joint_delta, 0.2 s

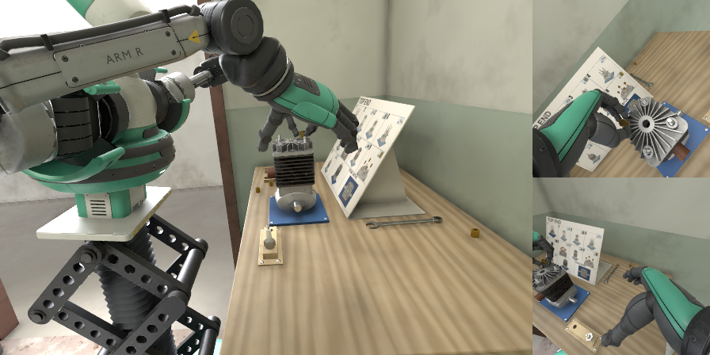R joints 88 92 -65 128 108 -53 39, 420 -205 251, -8 57 -82, 99 15 0, 96, tips 15 -17 120, 21 111 121, 4 111 122, -13 112 119, -28 109 99. L joints 128 61 -106 128 81 -65 52, 449 127 210, -1 0 -100, -94 34 1, 14, tips 18 -33 124, 24 -61 125, 6 -63 125, -10 -41 58, -22 -42 52. Torso joints 249. Base. Camera 374 -680 347, -4 95 -30, 100 1 -9

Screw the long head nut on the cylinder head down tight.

R500500500499500500499500t500500500i500501499m500499501l500500501 L522404489499442341838495t497498501i500503501m501504500r500501507l501503507 B500500500
